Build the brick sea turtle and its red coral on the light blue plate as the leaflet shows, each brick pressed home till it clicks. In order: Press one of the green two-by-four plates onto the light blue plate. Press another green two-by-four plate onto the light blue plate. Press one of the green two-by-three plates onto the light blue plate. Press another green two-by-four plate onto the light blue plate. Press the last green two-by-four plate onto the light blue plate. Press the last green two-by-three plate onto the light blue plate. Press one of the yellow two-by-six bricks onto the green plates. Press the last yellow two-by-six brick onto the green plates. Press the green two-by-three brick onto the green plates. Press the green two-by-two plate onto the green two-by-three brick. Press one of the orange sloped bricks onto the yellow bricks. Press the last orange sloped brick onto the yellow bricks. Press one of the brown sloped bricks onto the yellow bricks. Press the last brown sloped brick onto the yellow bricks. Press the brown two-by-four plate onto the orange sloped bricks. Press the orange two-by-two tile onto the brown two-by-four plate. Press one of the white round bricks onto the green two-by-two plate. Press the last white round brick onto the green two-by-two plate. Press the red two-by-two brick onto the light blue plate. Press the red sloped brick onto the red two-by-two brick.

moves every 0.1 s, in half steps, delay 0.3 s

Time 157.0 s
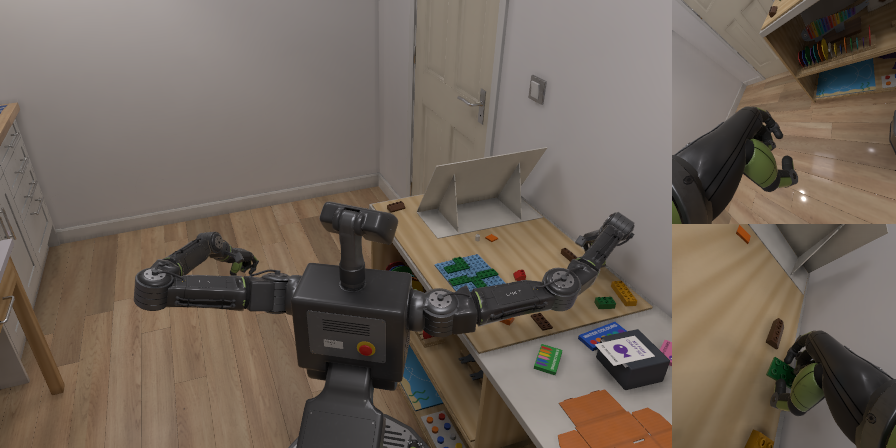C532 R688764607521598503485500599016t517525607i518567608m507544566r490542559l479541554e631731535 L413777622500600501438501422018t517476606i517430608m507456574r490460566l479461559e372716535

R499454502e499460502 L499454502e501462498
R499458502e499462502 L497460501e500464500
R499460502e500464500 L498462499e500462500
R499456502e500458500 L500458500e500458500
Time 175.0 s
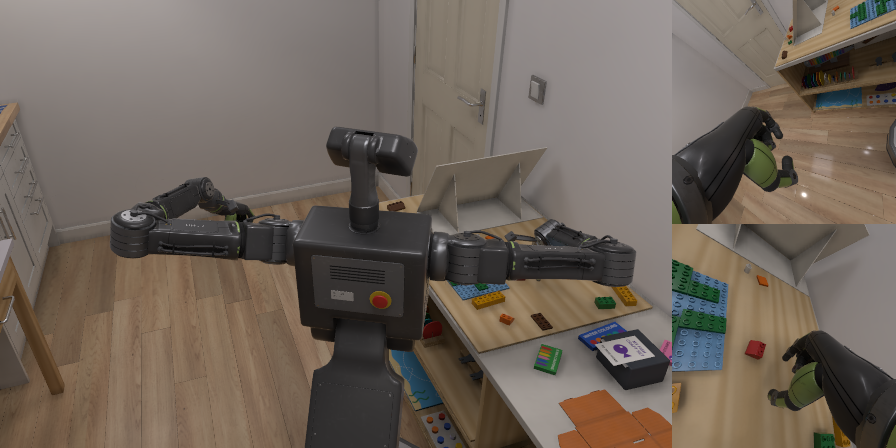C532 R645760590504600498540500592032t515514624i515578625m506543574r490540566l479539560e639686496 L419721599500600501439501421018t517476606i517430608m507456574r490460566l479461559e379660511

R615500468514574509500t500501500i500499500m499500500r500499500l501500500
R617498468513570506500t500502500i500501500r500499500l501500500
R617498468513566505500r500500501l500500501e503502522
R608504470512556502500e501504528
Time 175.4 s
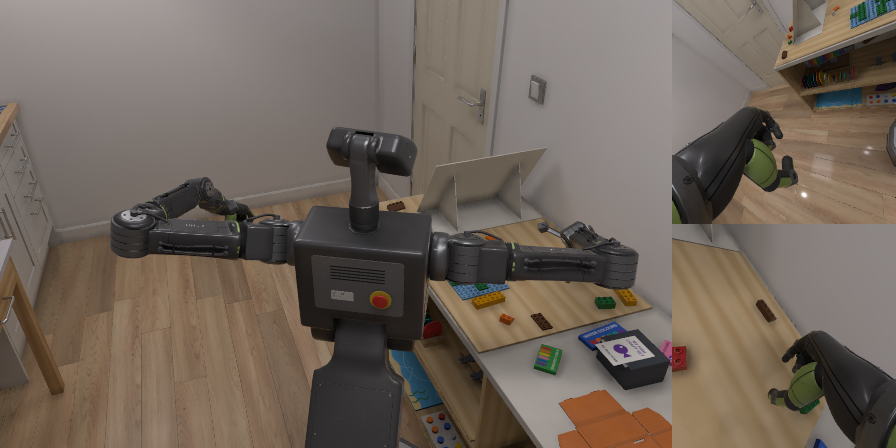C532 R670760583495600507582500557026t515517624i515573625m506543574r490540566l479539559e639686495 L419721599500600501439501421018t517476606i517430608m507456574r490460566l479461559e379660511

R598508475510546501500m501500500r500501500e501510534
R568520481506532500500
R534526493504518499500l500500499
R510522497501508498500
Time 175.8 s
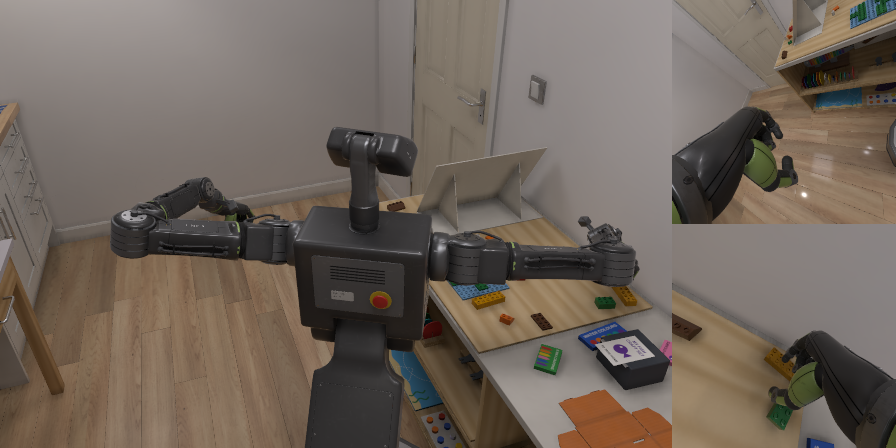C532 R694760577497598518599500515028t515517624i515577625m506543574r490540567l479539560e639688501 L420721599500600501438501421018t517476606i517430608m507456574r490460566l479461559e379661511

R500510500
hold
hold
hold
